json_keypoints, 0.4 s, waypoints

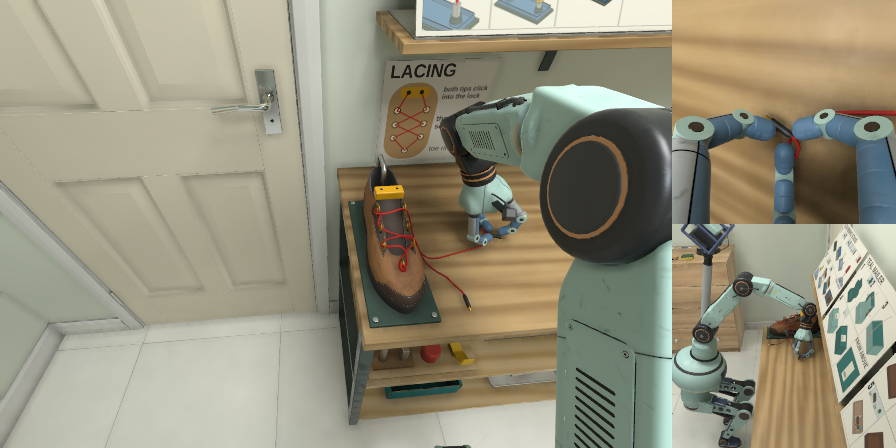R 495 -171 827, -22 -42 -88, 39 79 -48, 18, tips 0 -17 133, 15 8 133, -14 9 133. Base. Head -5 46. Camera 91 204 1305, 70 -6 -72, -8 -100 0
{"arm": {"points": [520.6, -120.0, 932.6, 487.5, -185.8, 836.0, 502.1, -156.1, 818.2], "thumb": [0.0, -16.7, 132.6], "index": [14.7, 8.3, 132.7], "middle": [-14.4, 8.6, 133.1]}, "base": [0.0, 0.0, 0.000], "head": [-0.082, 0.799]}

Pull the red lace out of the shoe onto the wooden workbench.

{"arm": {"points": [517.7, -121.6, 928.8, 486.9, -189.8, 832.9, 500.5, -157.8, 814.0], "thumb": [0.0, -16.9, 132.4], "index": [15.0, 8.4, 132.6], "middle": [-16.7, 10.4, 135.2]}, "base": [0.1, 0.0, 0.000], "head": [-0.085, 0.799]}
